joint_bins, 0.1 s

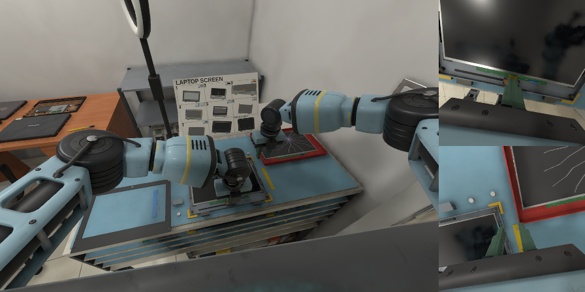R joints 102 35 -116 78 98 -66 38, 532 -254 78, 0 0 -100, 7 -100 0, 29. L joints 91 -5 -110 81 -96 70 -87, 374 -91 30, 0 0 -100, 7 -100 0, 0. Torso joints 510. Base. Head -8 45. Camera 102 -11 588, 70 -10 -71, -14 -99 0

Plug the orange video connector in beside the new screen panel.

128 128 128 129 128 128 129 68 132 130 131 133 130 131 130 0 128 128 128 128 128 128
